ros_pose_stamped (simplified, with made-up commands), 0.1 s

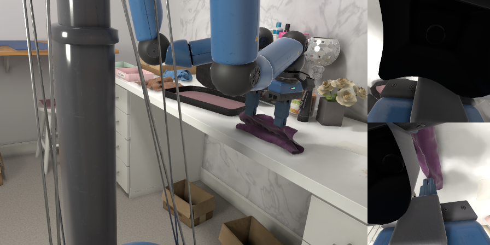R 428 -77 830, -1 0 -100, 100 1 -1, 2. L 417 39 830, -1 0 -100, -100 -2 1, 2. Base. Camera -302 -709 1126, 50 80 -32, 86 -51 6
right_pose: {position: {x: 0.4284, y: -0.0768, z: 0.8297}, orientation: {x: -0.704, y: -0.710, z: 0.002, w: 0.003}}
right_gripper: {position: 0.0020}
left_pose: {position: {x: 0.4172, y: 0.0389, z: 0.8303}, orientation: {x: 0.713, y: -0.701, z: -0.004, w: 0.005}}
left_gripper: {position: 0.0020}
base: {forward: 0.0000, left: 0.0000, turn_left: 0.000}

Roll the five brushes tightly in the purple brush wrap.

right_pose: {position: {x: 0.4215, y: -0.0768, z: 0.8234}, orientation: {x: -0.704, y: -0.710, z: 0.002, w: 0.003}}
right_gripper: {position: 0.0031}
left_pose: {position: {x: 0.4104, y: 0.0389, z: 0.8230}, orientation: {x: 0.713, y: -0.701, z: -0.004, w: 0.004}}
left_gripper: {position: 0.0034}
base: {forward: 0.0000, left: -0.0002, turn_left: 0.000}
